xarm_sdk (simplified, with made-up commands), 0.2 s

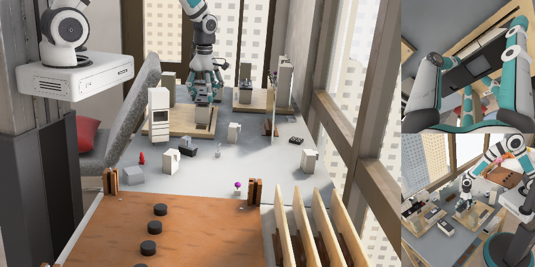R 349 396 99, 1 1 -100, -96 -29 -1, 59, tips 0 -37 146, 104 -33 137, 22 30 146, -22 30 146, -101 -33 138. Base. Camera 851 -969 518, -32 87 -37, 93 36 4
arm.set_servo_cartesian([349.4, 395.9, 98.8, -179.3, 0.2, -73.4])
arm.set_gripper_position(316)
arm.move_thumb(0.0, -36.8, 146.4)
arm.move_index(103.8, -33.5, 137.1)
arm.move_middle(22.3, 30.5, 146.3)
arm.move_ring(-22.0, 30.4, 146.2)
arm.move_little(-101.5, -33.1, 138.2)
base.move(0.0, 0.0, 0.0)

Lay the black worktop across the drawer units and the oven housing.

arm.set_servo_cartesian([349.3, 396.3, 93.8, -179.3, 0.2, -73.4])
arm.set_gripper_position(235)
arm.move_thumb(0.0, -33.8, 145.6)
arm.move_index(106.8, -34.4, 134.5)
arm.move_middle(21.8, 28.6, 146.0)
arm.move_ring(-20.8, 28.4, 145.7)
arm.move_little(-101.1, -33.0, 138.4)
base.move(-0.1, -0.1, 0.0)
